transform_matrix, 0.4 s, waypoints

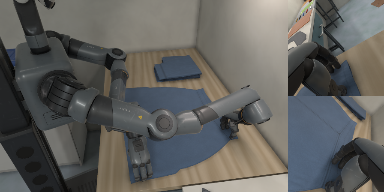R 674 -329 18, 1 2 -100, 26 97 2, 40, tips 17 17 124, 26 74 125, 6 74 124, -15 72 121. L 241 -331 17, 1 -1 -100, 15 99 0, 38, tips 17 -18 123, 26 -72 125, 6 -72 124, -15 -72 121. Base. Camera 76 -790 705, 33 74 -58, 90 -44 -4
right matrix: -0.966 0.259 0.012 0.674 0.259 0.966 0.017 -0.329 -0.008 0.019 -1.000 0.018; gripper: 0.040; thumb: 0.017 0.017 0.124; index: 0.026 0.074 0.125; middle: 0.006 0.074 0.124; ring: -0.015 0.072 0.121
left matrix: -0.988 0.154 0.007 0.241 0.154 0.988 -0.005 -0.331 -0.008 -0.004 -1.000 0.017; gripper: 0.038; thumb: 0.017 -0.018 0.123; index: 0.026 -0.072 0.125; middle: 0.006 -0.072 0.124; ring: -0.015 -0.072 0.121
base: 0.000 0.000 0.000

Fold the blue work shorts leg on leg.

right matrix: -0.966 0.260 0.009 0.676 0.260 0.965 0.019 -0.325 -0.004 0.021 -1.000 0.014; gripper: 0.027; thumb: 0.017 0.023 0.124; index: 0.026 0.066 0.125; middle: 0.006 0.066 0.124; ring: -0.015 0.063 0.121
left matrix: -0.988 0.154 0.004 0.243 0.154 0.988 -0.006 -0.325 -0.005 -0.005 -1.000 0.013; gripper: 0.025; thumb: 0.016 -0.024 0.123; index: 0.026 -0.064 0.125; middle: 0.006 -0.064 0.124; ring: -0.015 -0.064 0.121
